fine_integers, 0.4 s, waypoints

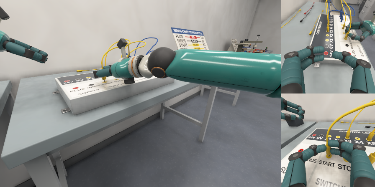R 614 136 886, 55 80 -22, 82 -57 -1, 5, tips 0 -12 130, 12 8 130, -12 12 132. L 593 305 934, 57 -65 -51, -75 -67 0, 18, tips 0 18 129, 12 -17 131, -12 -17 131. Base. Head 0 23. Camera 193 0 982, 92 0 -39, 0 -100 0
61436,13569,88583,-18453,-9641,-14701,500,0,-1240,12994,1151,751,13035,-1152,1189,13161,59286,30472,93365,22082,-9853,12633,1770,0,1798,12905,1152,-1688,13080,-1151,-1677,13082,0,0,0,7,4010

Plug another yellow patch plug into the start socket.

61317,13543,88124,-18469,-9629,-14666,0,0,699,11528,1152,-748,12033,-1151,-666,12029,59300,30502,93342,22081,-9849,12631,1778,0,1791,12907,1152,-1677,13087,-1152,-1674,13017,0,7,2,9,4007
